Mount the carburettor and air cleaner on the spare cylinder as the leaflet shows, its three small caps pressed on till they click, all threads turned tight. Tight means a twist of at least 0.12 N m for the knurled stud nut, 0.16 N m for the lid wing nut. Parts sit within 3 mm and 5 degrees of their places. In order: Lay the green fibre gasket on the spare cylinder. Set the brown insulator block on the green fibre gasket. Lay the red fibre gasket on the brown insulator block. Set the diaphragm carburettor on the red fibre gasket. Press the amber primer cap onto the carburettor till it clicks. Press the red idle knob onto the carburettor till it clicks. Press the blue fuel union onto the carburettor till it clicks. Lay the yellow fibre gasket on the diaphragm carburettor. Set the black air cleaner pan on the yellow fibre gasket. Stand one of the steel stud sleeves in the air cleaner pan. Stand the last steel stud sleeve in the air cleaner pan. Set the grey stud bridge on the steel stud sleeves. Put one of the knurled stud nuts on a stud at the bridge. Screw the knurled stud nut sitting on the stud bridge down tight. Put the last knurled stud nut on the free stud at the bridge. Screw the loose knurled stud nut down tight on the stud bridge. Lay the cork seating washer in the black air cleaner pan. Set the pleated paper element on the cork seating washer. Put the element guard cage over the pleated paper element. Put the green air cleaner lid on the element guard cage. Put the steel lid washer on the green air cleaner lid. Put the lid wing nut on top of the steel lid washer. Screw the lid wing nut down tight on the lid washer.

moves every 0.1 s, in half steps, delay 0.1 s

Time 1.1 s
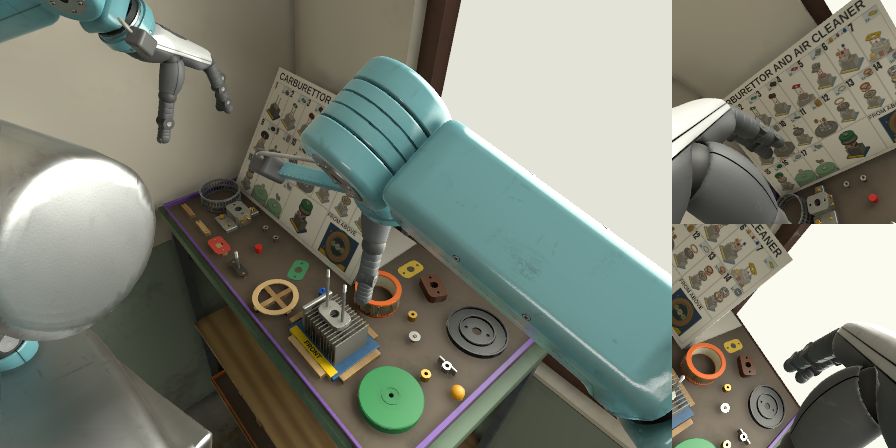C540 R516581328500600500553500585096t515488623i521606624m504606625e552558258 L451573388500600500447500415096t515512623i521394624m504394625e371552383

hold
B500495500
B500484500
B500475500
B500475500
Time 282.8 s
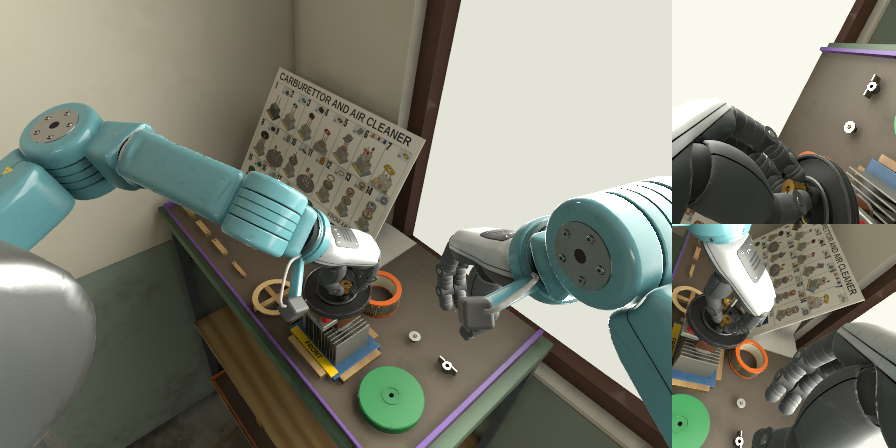C540 R535591318500600500484500599022t515528625i524565625m507566626e557572231 L506616349497597525405504469005t518462623i524442624m505442624e419573364

L501500504498582498500t499489496i499505498m500505498
L502500502498544498500t500498499i500501500m500501500
L504500499500498498500t500501500i500499500m500499500
L504500499500450500500i500498500m500498500e520490489
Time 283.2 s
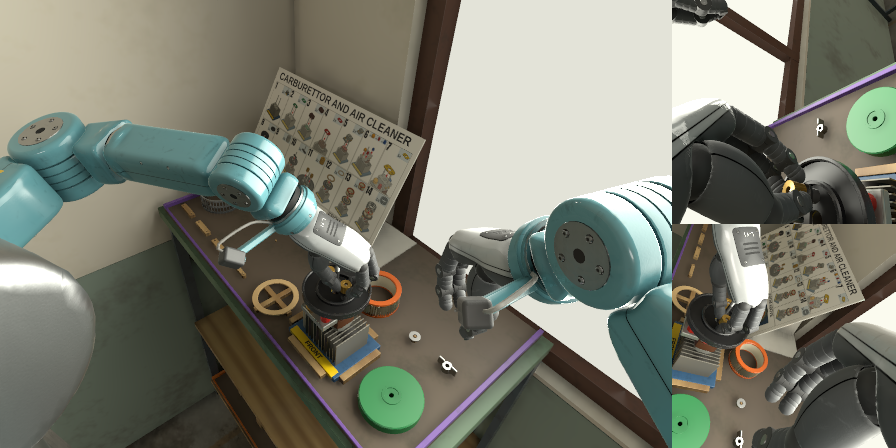C540 R535591318500600500484500599022t515528625i524565625m507566626e557572231 L506616349511597522403505525006t518463623i524442624m505442624e411580370

L504502497500416502500t500500499i500497500m500498500
L506500497500396500500
L508500499502386500500
L508500501502380500500i500501500e593462421
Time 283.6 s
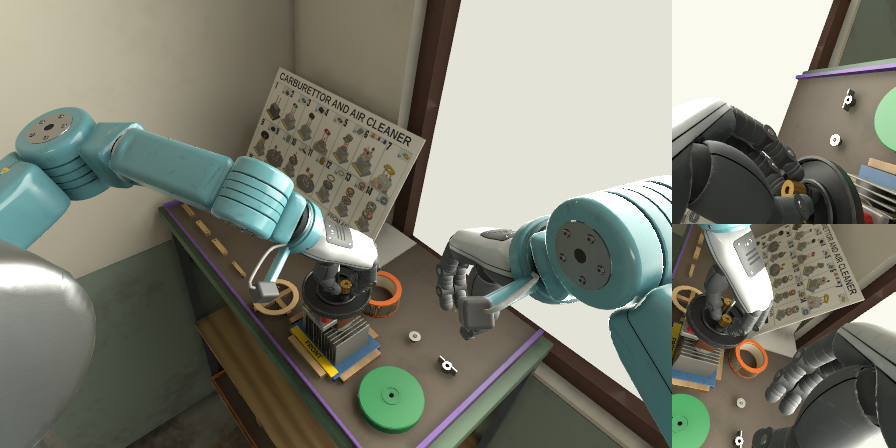C540 R535591318500600500484500599022t515528625i524565625m507566626e557572231 L506616349497597524404504472011t518465623i524439624m505439625e419575365

L509500503502384500500t497504501i500499501m501500501e591472409
L505498503502426500500i500502501m501501501
L502498500502480500500t498501500i500499500m501499500
L496500499500540500500t500489497i499505498m500505497
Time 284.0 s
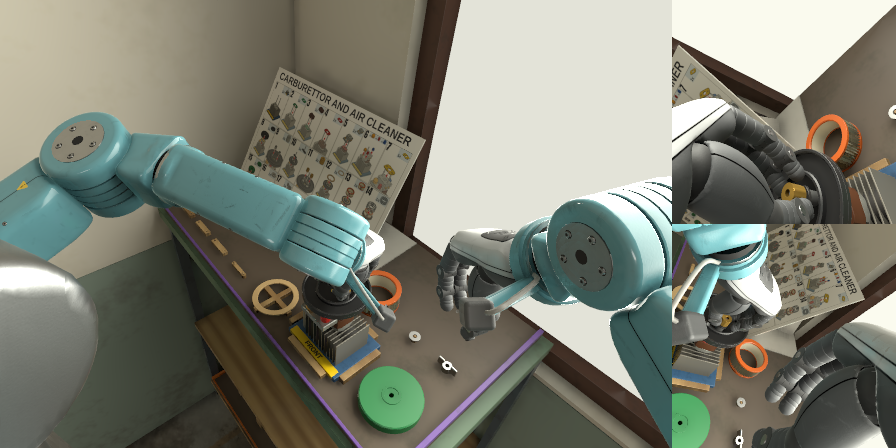C540 R536591317500600500484500599022t515528625i524565625m507566626e557572231 L507616349482597516449505414014t516468624i524438625m506440625e436570350

L493500497500588500500t502477492i498510496m500510495
L492500499500612500500t500502501i500500501m500499501e409514579
L492500501500620500500t500492498i499502500m500504499
L494500501500614500500t501481492i498508497m499510495
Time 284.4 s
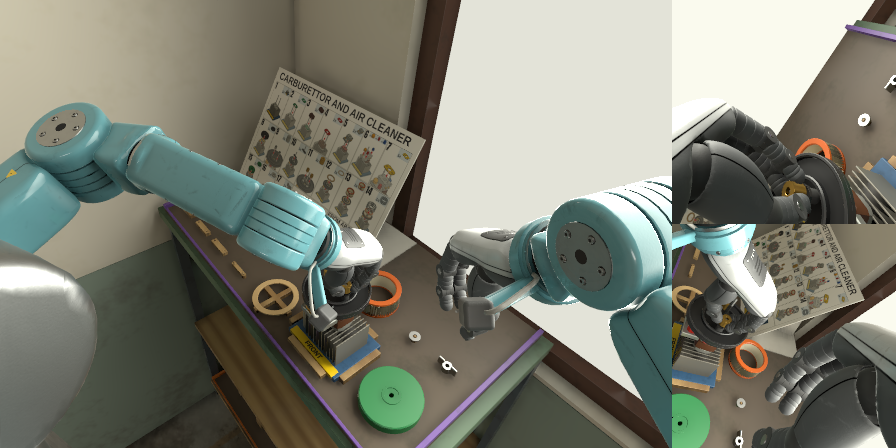C540 R535591318500600500484500599022t515528625i524565625m507566626e557573231 L506616349492597523413505451008t517464623i523442624m506441624e424571360

L498500502500604500500t502475489i498512495m499513494e440540542
L500500502500578498500t501487495i499506498m500507497
L502498502498538498500t500501500i500500501m501499500
L504500499498490500500t499503501i500498501m501497501
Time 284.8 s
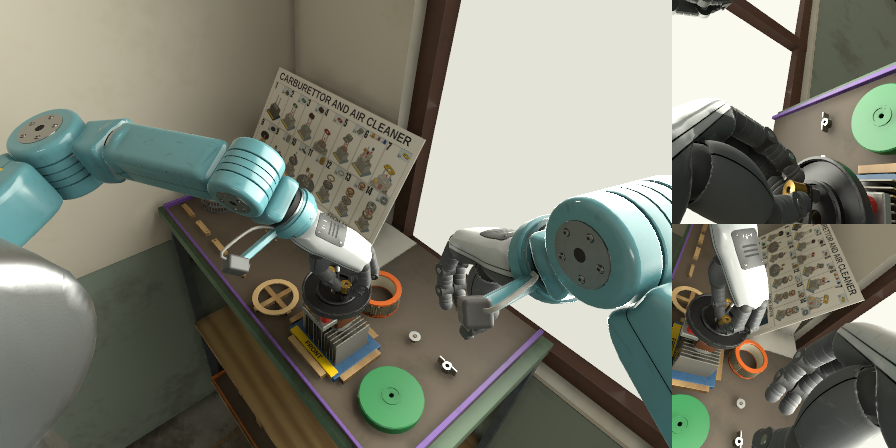C540 R535591318500600500484500599022t515528625i524565625m507566626e557572231 L506616349510597523403505522006t517463623i523442624m506443624e411579370

L504502497500444502500t499503500i500497500m500496500e524486486
L502500498500414500500
L504500497500396500500i500499500m500499500
L506500499500384500500
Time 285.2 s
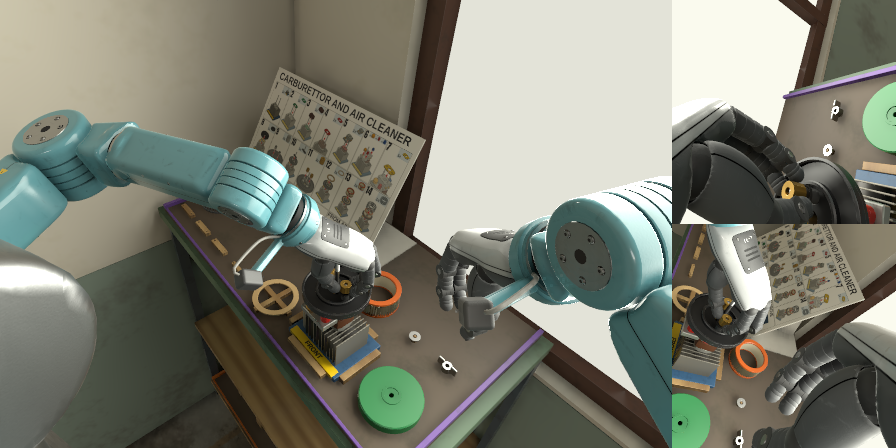C540 R535591318500600500484500599022t515528625i524565625m507566626e557572231 L506616349502597524401505490013t516467623i523439625m506439624e415577367

L508500501502380500500t500499500e594464418
L509498503502388500500t499501501i501501500m500501500e587474411
L504498501502430500500i501503500m500502500e555488441
L500500500502484500500t500495499i500503499m500502499
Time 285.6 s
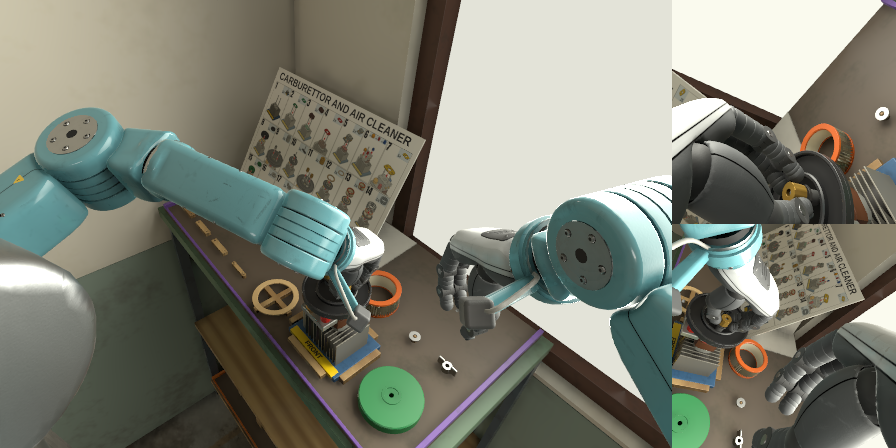C540 R535591318500600500484500599022t515528625i524565625m507566626e557572231 L507616349483597517442505419014t516468623i523439625m506439625e434570352

L496502501500546500500t501483494i498508497m499508497
L493498497500592500500t502474490i497512496m499512495
L492500499500614500500t502475490i498511496m499512495e409518579
L492500501500618500500i498511496e412530571
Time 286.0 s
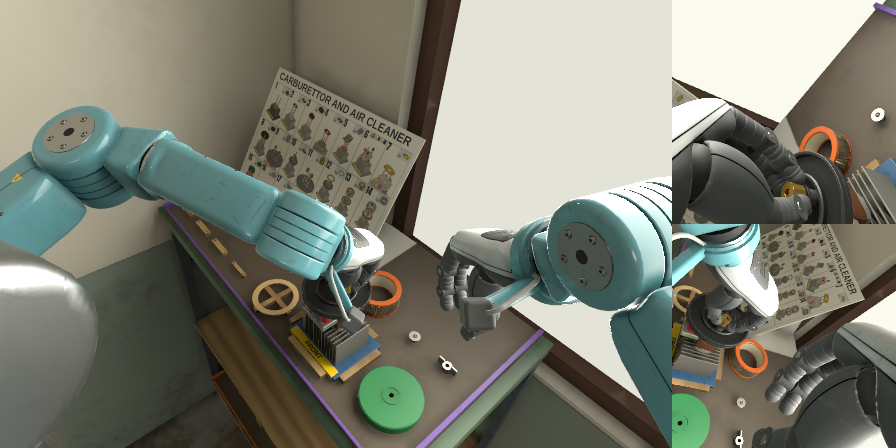C540 R535591318500600500484500599022t515528625i524565625m507566626e557572231 L506616349488597521424505435006t517464623i523443624m506442624e428570357

L494500503500612500500t500479491e426540556
L498498502500602500500t499483493i498510496m500509496e443538539
L501498504500576498500t498486495i499508498m501507497
L503498504500538498500t497488496i500507498m501506498
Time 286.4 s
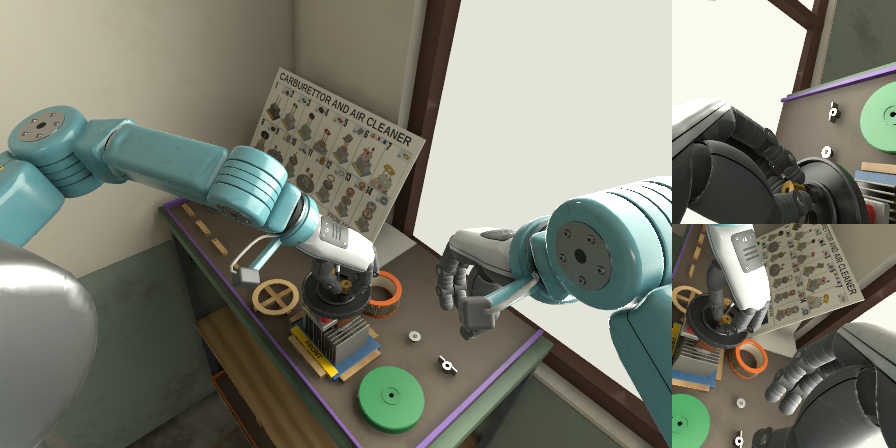C540 R535591318500600500484500599022t515528625i524565625m507566626e557572231 L506616349507597524401504511005t518463623i523442625m505443624e412577369

Lt496490497i500506498m501504498
Lt496492497i499504498m500503498
Lt496494498i499501499m500502499
Lt496496499i499500500m500501499
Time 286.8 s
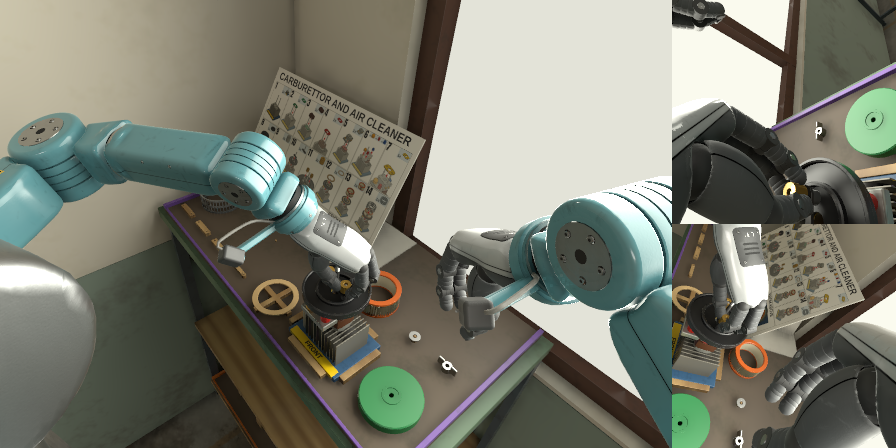C540 R535591318500600500484500599022t515528625i524565625m507566626e557572231 L506616349511597522404505527007t517465624i524443624m507442625e411580370

Lt498498500i500501500
L502500502500496500500t501500500m500501500
L502500500500474500500t501500500i501500500m500499500
L502502500500440500500t501501500i500499500m500498500e524486486
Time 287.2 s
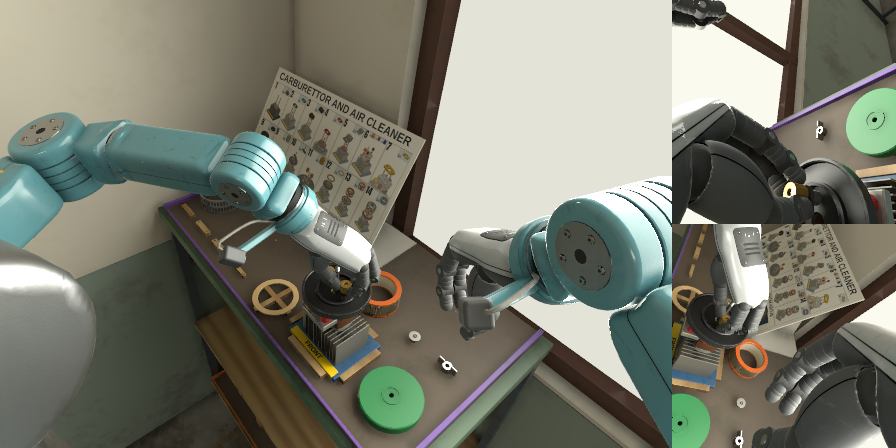C540 R535591318500600500484500599022t515528625i524565625m507566626e557572231 L506616349510597522403505524009t516466624i524442625m507442625e411579370

L502502498500412500500t501502500i500498500m500498500
L504500497500394500500i500498500m500498500
L506498501500384500500i500498500
L509500503500380500500e592466419
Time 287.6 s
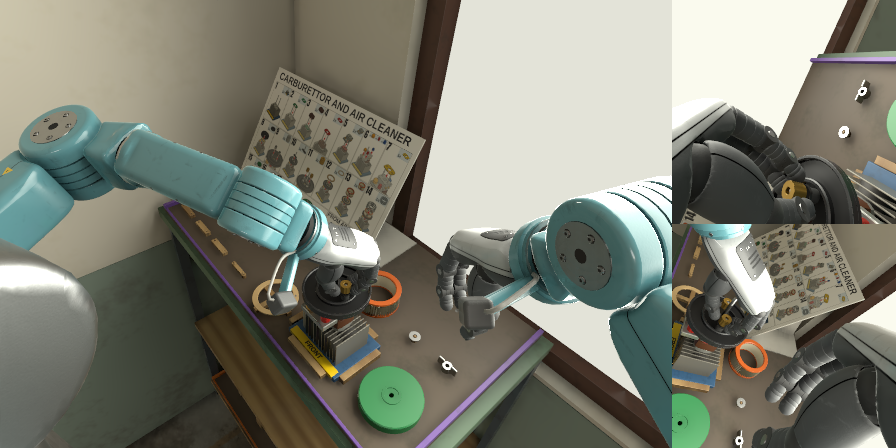C540 R535591318500600500484500599022t515528625i524565625m507566626e557572231 L506616349494597524410504458014t517468624i524440625m507439625e420574364

L507500503502392500500t498497500i500501500m500502500e584474414
L504500499502438500500t499492498i499502499m500503499
L500500498500492500500t500482494i498507498m499507497
L496500499500550500500t502479492i498509497m499509496
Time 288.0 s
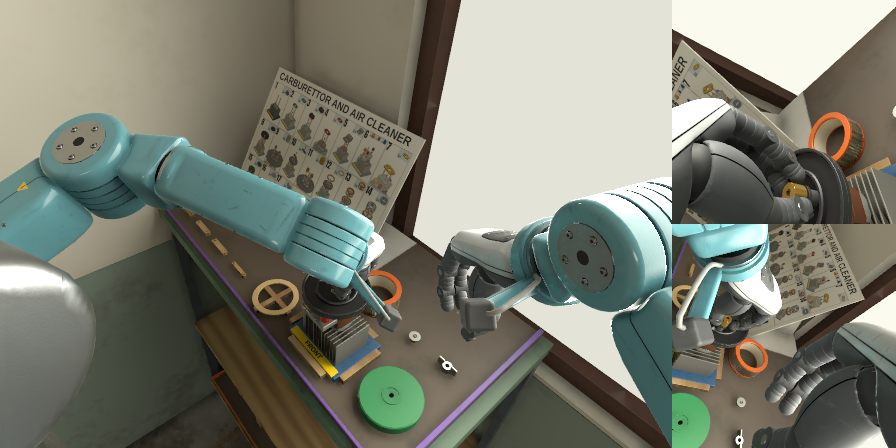C540 R535591317500600500484500599022t515528625i524565625m507566626e557572231 L507616349482597516450505414010t516466624i524441624m507440625e436569349

L494500499500594500500m499509496
L492500501500616500500t501481493i499508497m500509496e409518579
L492500503500618500500t499482493m500509496e408534573
L494500503500610500500t498484493e424540557
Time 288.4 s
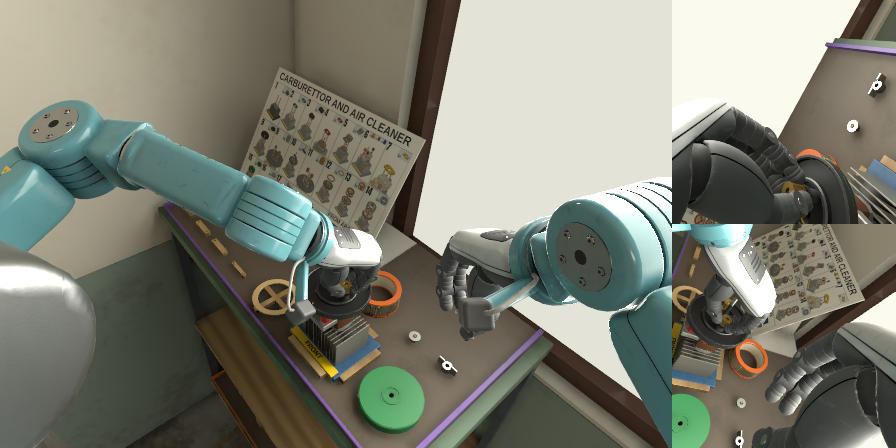C540 R535591318500600500484500599022t515528625i524565625m507566626e557572231 L506616349496597525406505465006t518462623i523443624m506441624e423571361

L497500505498602500500t497486495i499506498m500508497e441538540
L501498504498572498500t499493498i499503499m500504498
Lt501500500i500499500m500500499
L502500502500482498500t500501500m500499500
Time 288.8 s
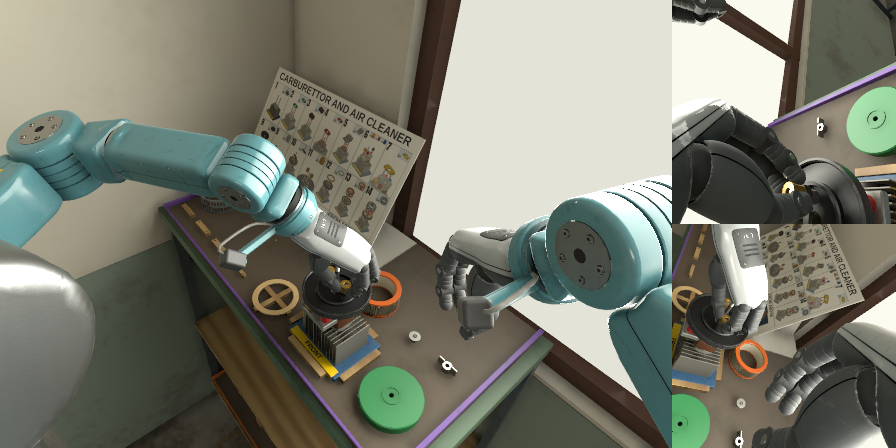C540 R535591318500600500484500599022t515528625i524565625m507566626e557572231 L506616349510597522403505525007t518464624i524443624m506441624e411579370

L502500500500438500500i500498500m500498500e526488486
L504500499500410500500t500501500i500498500m500498500
L506502499500392500500
L506500499500384500500e586456430
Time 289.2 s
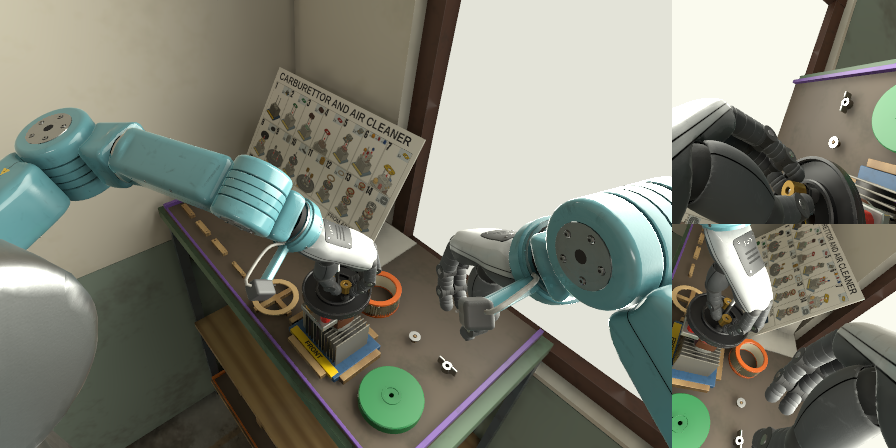C540 R535591318500600500484500599022t515528625i524565625m507566626e557573231 L506616349498597524403504476011t518465624i524440624m506439624e416576367

L508500501502380500500t500500499
Re500500498 L509498503502396500500t497502500i500497501m500502501e582478418
L504500501502442500500t498493498i499501500m500502499
L500500500502498500500t500480494i499507498m500508497
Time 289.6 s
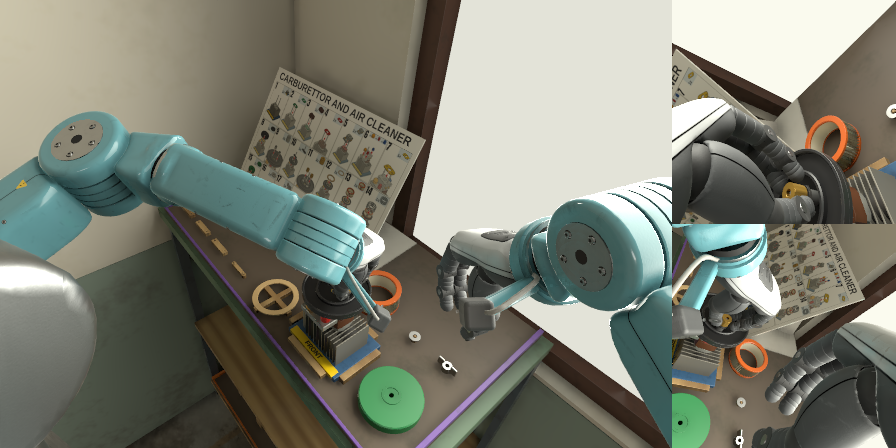C540 R535591318500600500484500599022t515528625i524565625m507566626e557572231 L507616349482597517448505414014t517467624i524438625m506439625e434570351

L495500497500558500500t503469487i498514495m499512494
L494500499498598500500t502470486i498512495m499512494e420504573
L492500501498616500500t501473487i498511496m499514494
L494500503500618500500t499477489m500513494
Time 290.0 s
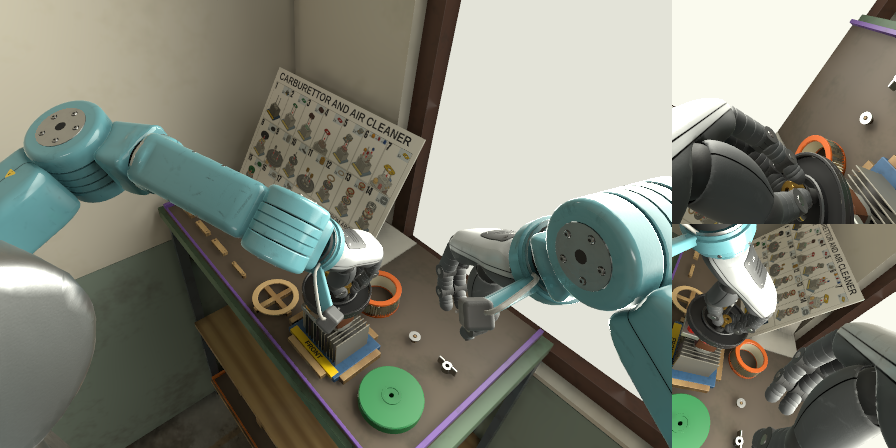C540 R535591318500600500484500599022t515528625i524565625m507566626e557572231 L506616348491597523415504447003t520460622i523443623m505441624e427570357

L497500505500610498500t497480492i498509497m500512495e426538554
L499500504500600498500t496484493i499508497m500509495
L501498504500568498500t498492497i499503499m500504498
Lt500500499i500499500m500499500
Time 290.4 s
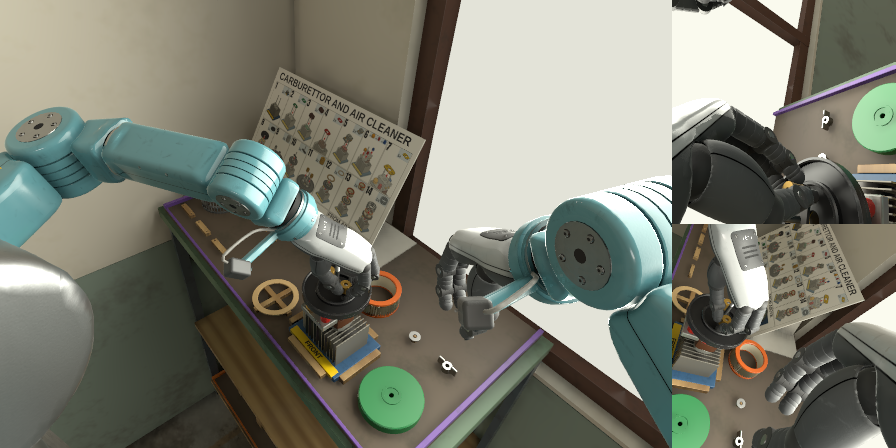C540 R535591318500600500484500599022t515528625i524565625m507566626e557572231 L506616349509597523402504520003t521460623i523442624m506442624e412577369

L504500501500478500500
L504500499500434500500t499500500i500498500m500498500e528482483
L504500499500406500500t499500500m500498500
L506500499500392498500
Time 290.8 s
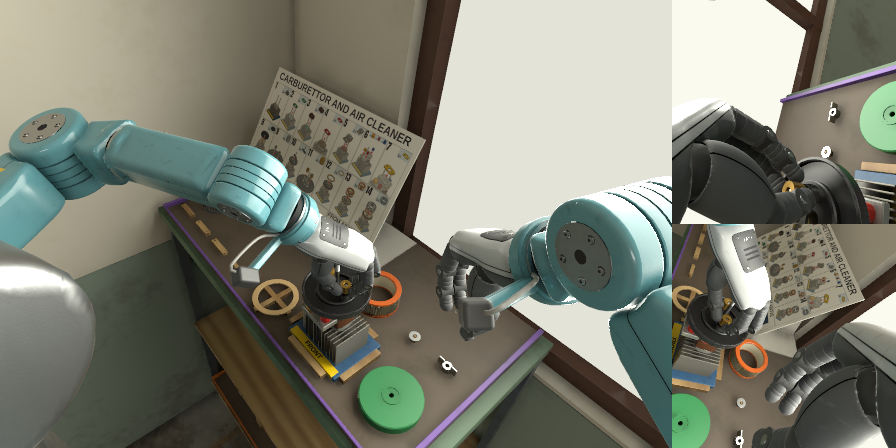C540 R535591318500600500484500599022t515528625i524565625m507566626e557572231 L506616349502597524400504494008t521463623i523440624m506440624e414577368

L508500501500384498500t500499499
L508500501500380500500e594470416
L509500503502398500500t495504501i500496501m501502501e578476417
L504500499502446500500t496493499i500501500m501503499e543490453
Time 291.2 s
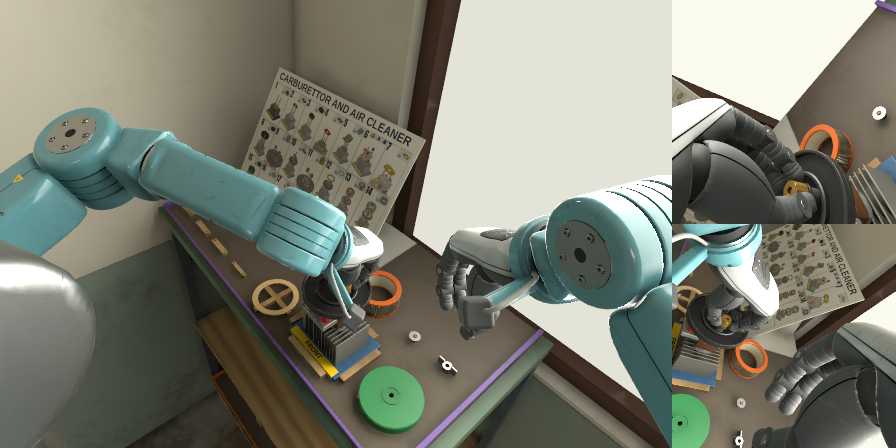C540 R535591318500600500484500599022t515528625i524565625m507566626e557572231 L506616349483597518439504421012t520466623i523439624m506439624e431570355

L500502500500504500500t498480493i499508497m500508496
L496500499500564500500t502469486i498515495m499513493
L494500499500602500500m499512494e420504573
L492500501500616500500t501473488m499513494
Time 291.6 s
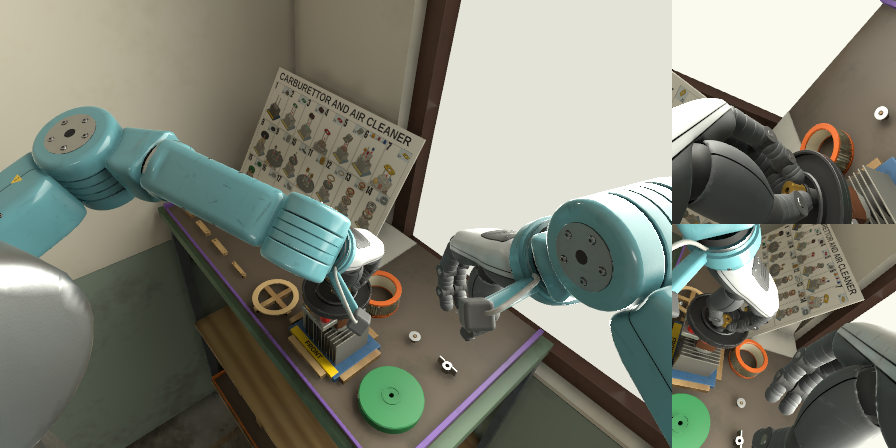C540 R535591317500600500484500599022t515528625i524565625m507566626e557572231 L506616348487597521427505432005t519462623i523443623m506441624e432569353

L492500503500616500500t498477489i499509497
L495500505500610498500t495482492i499508497m500512494
R500500500 L499500506498600498500t496487494i499507497m501510495
L501498506500564498500t497495498i499503499m501504498e477526518
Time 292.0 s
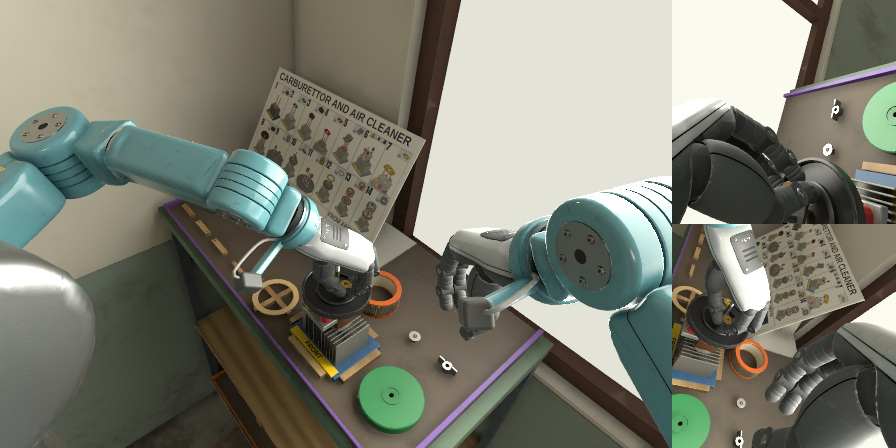C540 R535591318500600500484500599022t515528625i524565625m507566626e557572231 L506616349506597524400504507000t522458622i524443623m505442624e414576368

L503498504500522498500t499500500i500499500m499500500
L504500501500472500500t499500500i500498500m499498500e509494494
L502500500500430500500t499500500i500498500m499497500
L504500499500404500500i500498500
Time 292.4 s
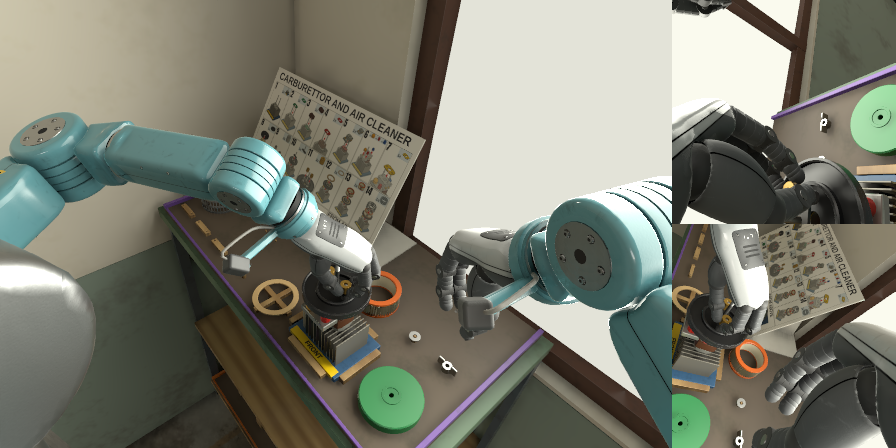C540 R535591318500600500484500599022t515528625i524565625m507566626e557572231 L506616349506597523401504509005t523461622i524441624m505440624e412579369

L508500501500390498500t499500499
L509500503502384498500i499499500
L509500503502380500500i499500500m500501500e594476416
L507500503502404500500t493505502i500500502m502502501e578488427
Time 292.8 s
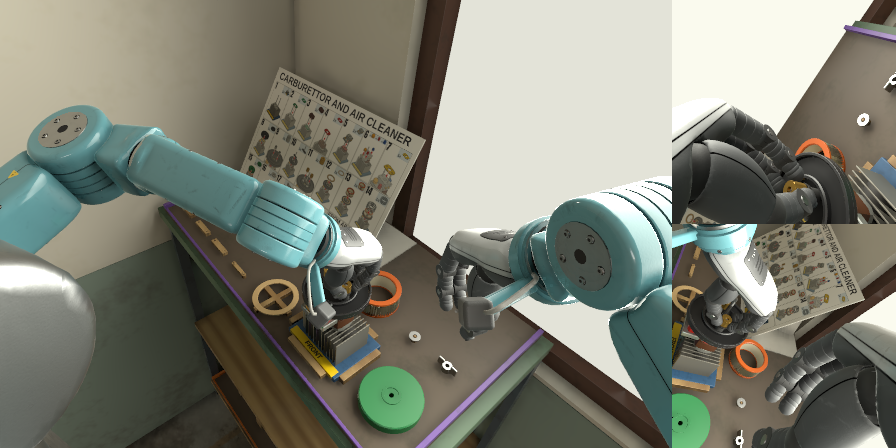C540 R535591318500600500484500599022t515528625i524565625m507566626e557572231 L506616349487597521425505434010t522464623i523440624m504439624e426572359

L504502501502452500500t493505502
L500502500500510500500i501501501
L495500497498568500500t498496499i500501499m500500499
L491500497500604500500t501481494i499508497m500507497e413504577
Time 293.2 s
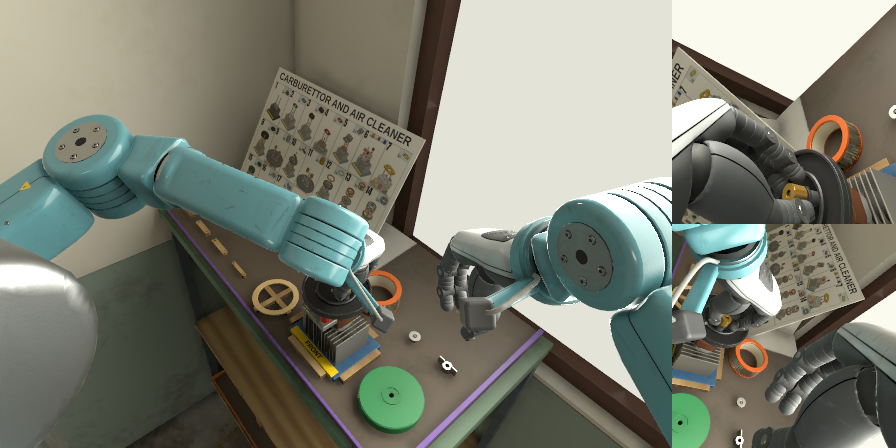C540 R535591318500600500484500599022t515528625i524565625m507566626e557572231 L507616349483597518440505420014t516469625i524440625m506440625e435570351

L491500497500618500500t503472489i498512495m499512494
L494500501500616500500t502476490i498511496
L496500503498608500500t501480492i498510497e431538549
L498498502498596498500t501485495i498507498m500507497
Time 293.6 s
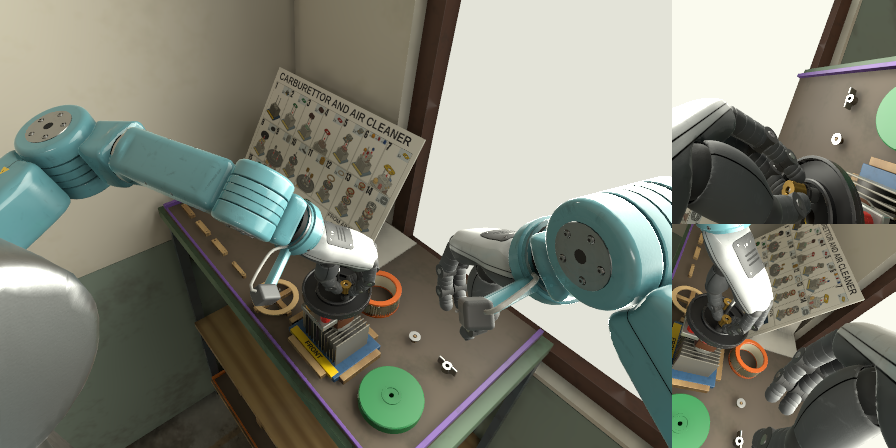C540 R535591318500600500484500599022t515528625i524565625m507566626e557573231 L506616349502597525400504491006t516463623i524442624m505442624e417575366

L502498502498558498500t500494498i499503499m500502499
L502500502500516498500t500501500i500500499m500499500
L502500500500466500500i501499500m500498500
L502502498500426500500t500501500i500498500m500498500
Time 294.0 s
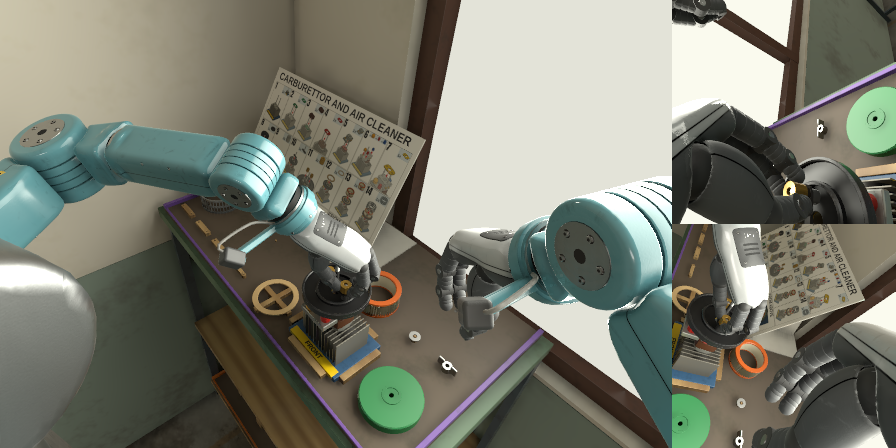C540 R535591318500600500484500599022t515528625i524565625m507566626e557572231 L506616349510597523402505522009t517465624i524441624m505441624e411580370

L504500497500404500500i500499500
L506500499500390500500
L508500501500382500500
L509500503502380500500
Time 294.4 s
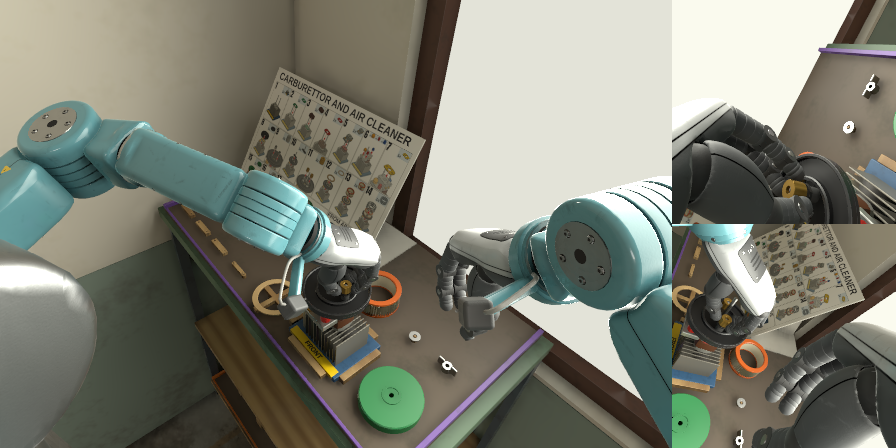C540 R535591318500600500484500599022t515528625i524565625m507566626e557572231 L506616349492597523414504450012t516466624i524439625m505440624e421572362

L506500501502408500500t499501501i500500501m501499501
L504498499502458500500t500489497i499503499m501503499
L498500498500516500500t502477492i498509497m500509496e489492508
L495502497500572500500t503471487i498512495m499512494
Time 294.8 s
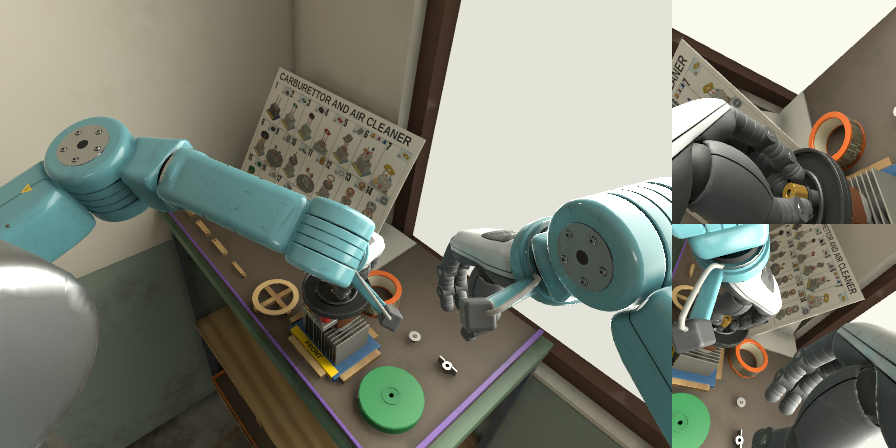C540 R535591318500600500484500599022t515528625i524565625m507566626e557572231 L507616349482597517448505414010t515466624i523441624m506440624e436571350

L494500499500606500500t503476490i499509497m499510496
L494500501498618500500t501479491e405528580
L494500503498616500500t500481492
L496500503500608498500t499483493i498508497m501507497e433534547
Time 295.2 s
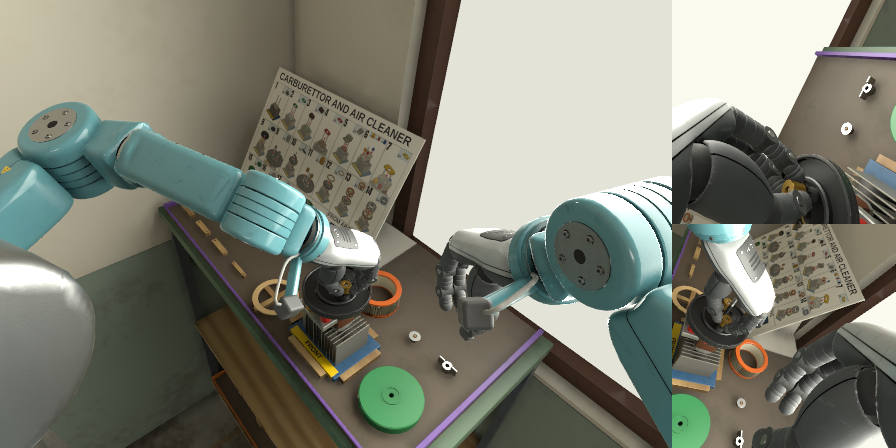C540 R535591318500600500484500599022t515528625i524565625m507566626e557572231 L506616349497597525404504473005t518462623i524442624m505442624e421573363

L500498502500594498500t498485494i498507497m501506497
L502498502500558498500t498487495i499506498m501505497
Lt498488496i499505499m500505498
L504500499498506498500t497489496i499504499m500504498
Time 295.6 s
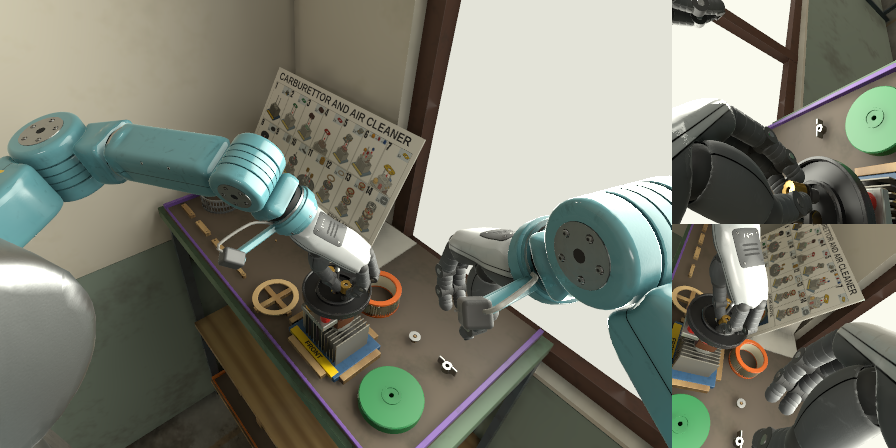C540 R535591318500600500484500599022t515528625i524565625m507566626e557572231 L506616349511597523404505526006t517463623i523442624m506442624e411579370

hold
L502500502t497489497i499503499
Lt497490497i500503499m500503499
Lt498492498i500502499
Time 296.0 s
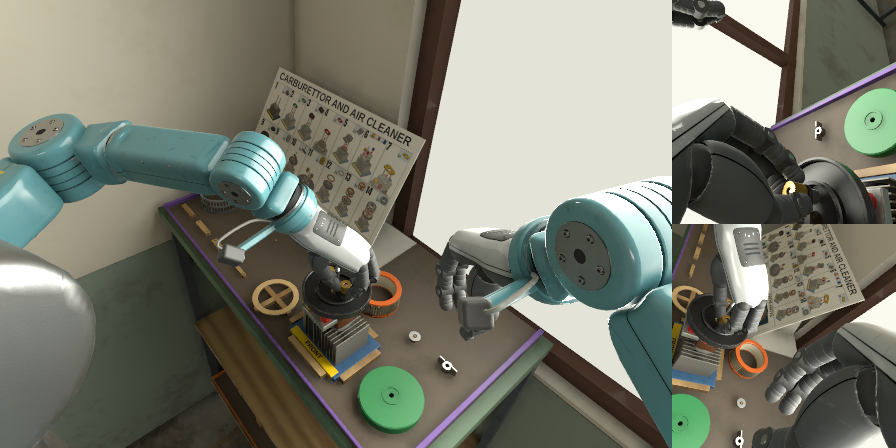C540 R535591318500600500484500599022t515528625i524565625m507566626e557572231 L506616349511597522404505527007t517464624i523442625m506442624e411580370

L504500499500498498500t499497499i500501500m500501500
L504500499500490500500t500501500i499500500m500500499
L502502498500458500500i500499500m500499500e517492491
L502502498500424500500t500501500i500498500m500498500
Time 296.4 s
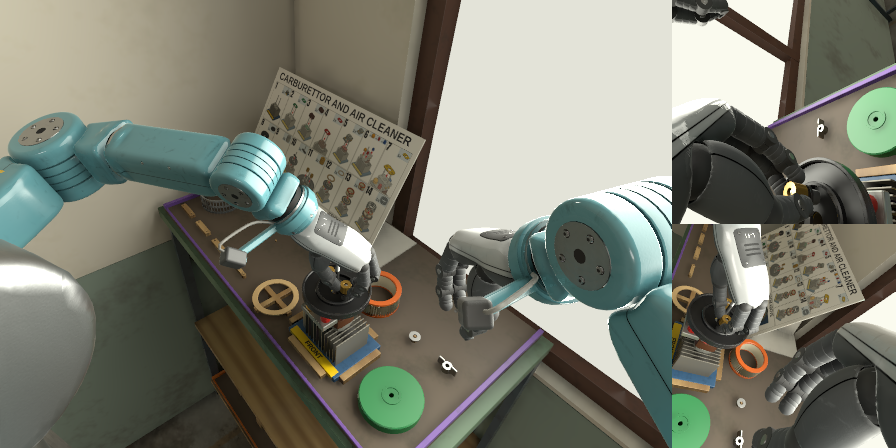C540 R535591318500600500484500599022t515528625i524565625m507566626e557572231 L506616349509597522402504520009t517466624i523441625m506441624e411579370

L504500497502402500500t500501499i500498500m500498500
L506500499502390500500
L508500501500382498500
Re500500502 L509500503500380500500t499502501i500498501m500499501e593474412
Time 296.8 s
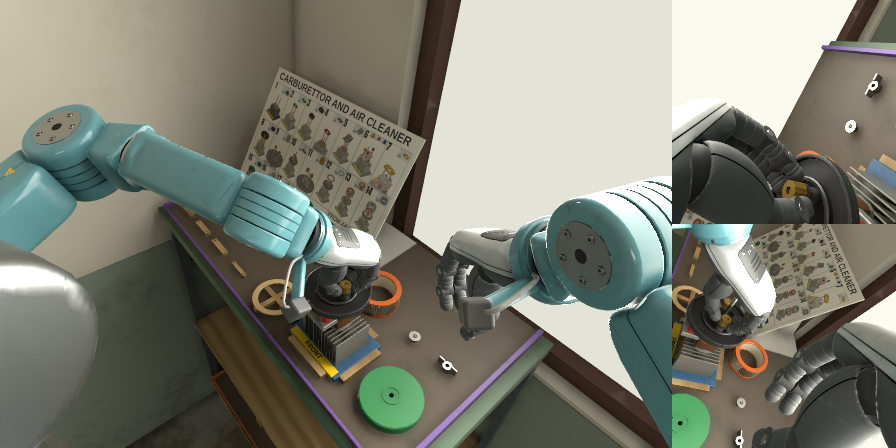C540 R535591318500600500484500599022t515528625i524565625m507566626e557572231 L506616349491597523415505448013t517466623i523439625m506439624e422573362

L506500501502412500500t498502501e566482429
Lt500488497i500505499m500505498
L498502500500524500500t502474490i499513495m499513494
L494500499498576500500t504468486i498516494m499516493
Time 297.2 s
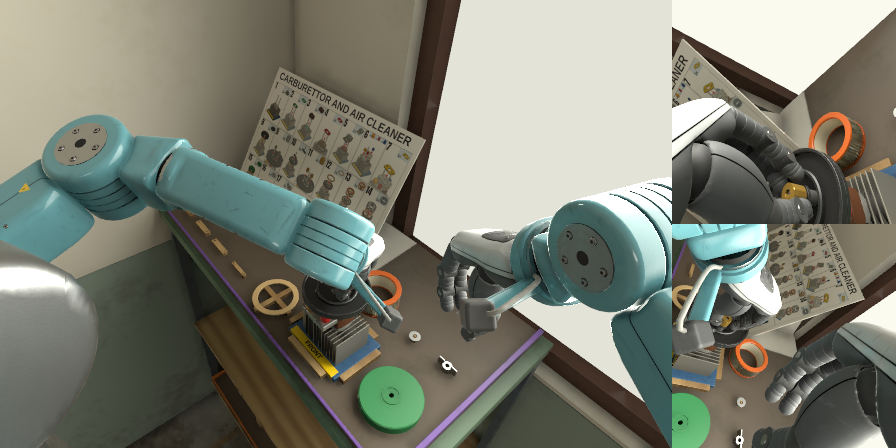C540 R535591318500600500484500599022t515528625i524565625m507566626e557573231 L507616349482597517448505415010t516465624i523440625m506440624e436570349

L492500499500608500500t502473487i498511495m499513494e413508577
L492500501500618500500t500476489i498508497
L494498503500614500500t498479491m500511495
L497498505500606500500t497483493i499507498e436540547
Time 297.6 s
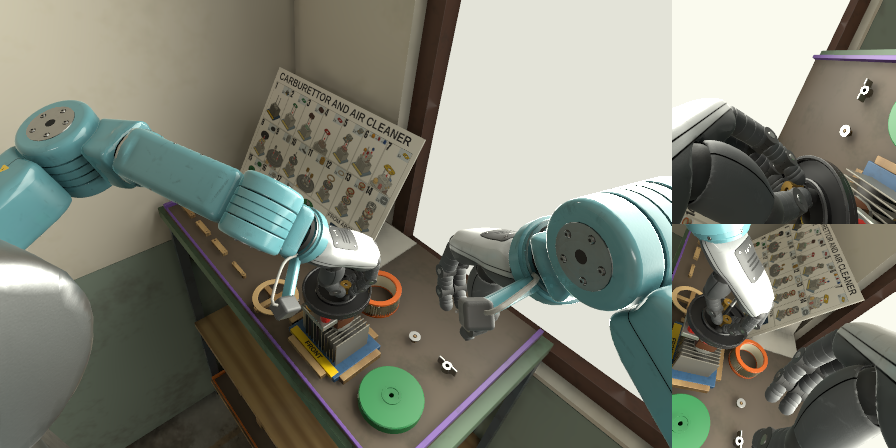C540 R535591317500600500484500599022t515528625i524565625m507566626e557572231 L506616348498597525403505475003t519461622i523443624m505441624e420572363

L499498506500592498500t497489496i499505499m500507497
L501498504498552498500t499496499i500501500m499502499
L503500504498506498500t500499500i500499500m499500500
L504500501500458500500t500500499i500499499m500498500e515492492
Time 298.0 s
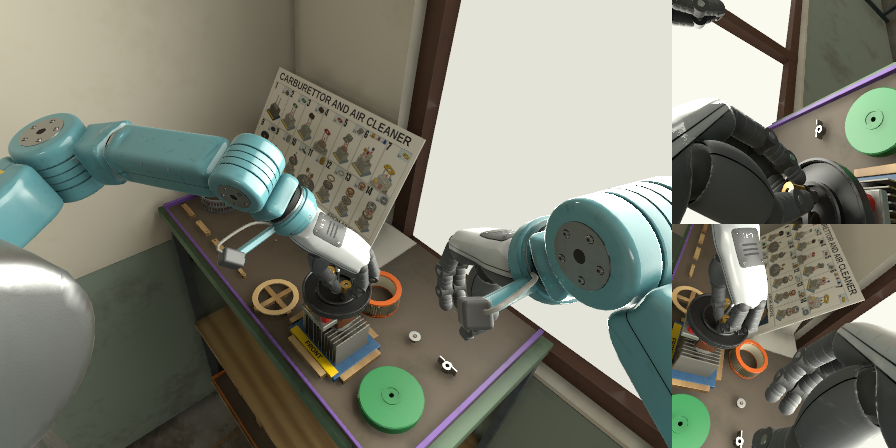C540 R535591318500600500484500599022t515528625i524565625m507566626e557572231 L506616349510597522403505525006t519463623i524443624m505441625e411580370

L504500499500422500500t500500499i500498500m500498500
L506500499500400500500
L506500501500388500500
L509500503502380498500
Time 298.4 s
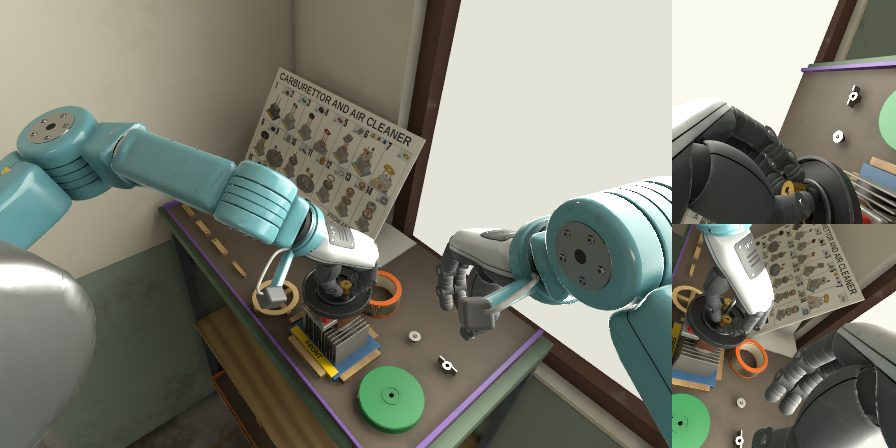C540 R535591318500600500484500599022t515528625i524565625m507566626e557572231 L506616349496597524406504466010t519464623i524440624m505439625e418575365

L509500503502380500500t497503501i500497501m501500501e593472412
L506500501502418500500t496501500i500498500m501500500e564480429
Lt499487496i499505498m501506497
L498502500500530500500t502474490i498513496m500512494
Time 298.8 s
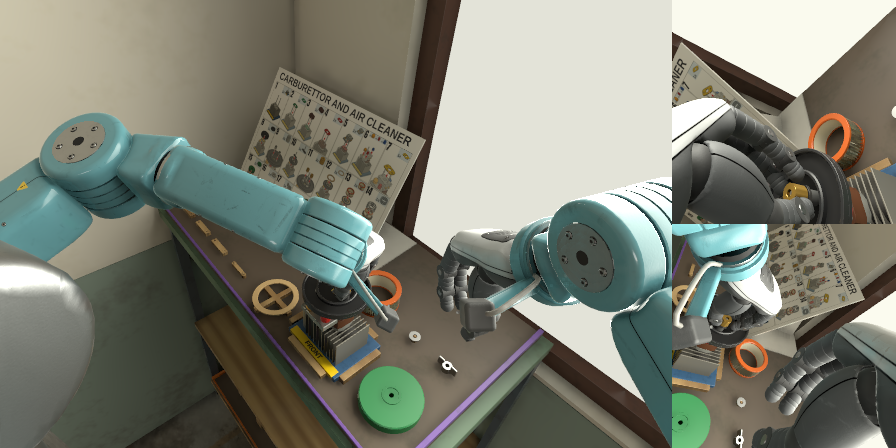C540 R535591317500600500484500599022t515528625i524565625m507566626e557572231 L507616349481597517450505414013t516467624i524439625m506439625e435569350

L493498497498582500500t503469486i498515495m499514493
L492500499498610500500i498511496m499512494e411512579
L494500501500618500500t501474488m499512494e407526576
L496500501500614498500t500477490m500511495
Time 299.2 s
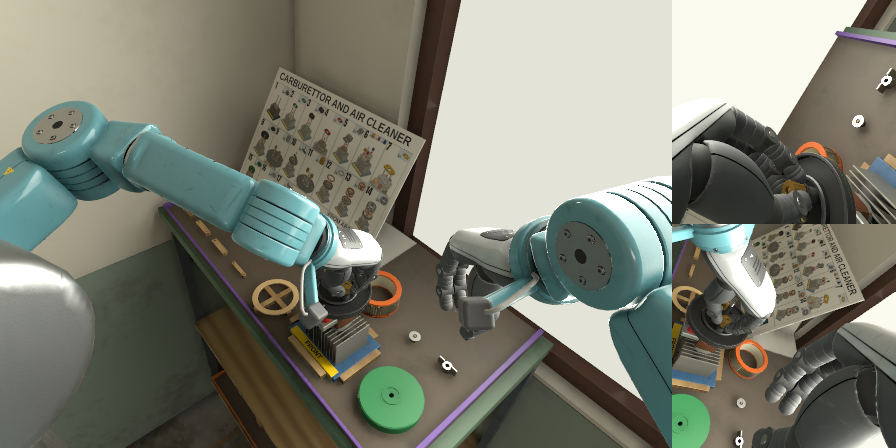C540 R535591318500600500484500599022t515528625i524565625m507566626e557572231 L506616349493597524410504457005t518462623i524442624m506442623e425571359

L498500502498606498500t499480492i498510496m500509496e436542547
L500498502498588498500t499487495i499506498m500506498
L502498502500548498500t500496499i500501500m500501499
L502500500500502498500t500500499i500499500m500499500
